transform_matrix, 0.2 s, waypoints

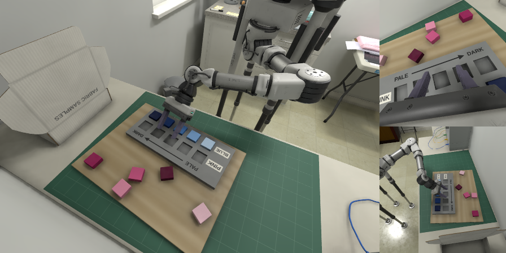R 789 -10 77, 69 7 -72, 8 -100 -3, 64. Base. Camera 1041 312 587, -49 -42 -76, -69 72 6
matrix: 0.719 0.076 0.691 0.789 0.036 -0.997 0.072 -0.010 0.694 -0.027 -0.719 0.077; gripper: 0.064
base: 0.000 0.000 0.000

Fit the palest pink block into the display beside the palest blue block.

matrix: 0.729 0.015 0.685 0.810 -0.005 -1.000 0.027 0.047 0.685 -0.023 -0.728 0.079
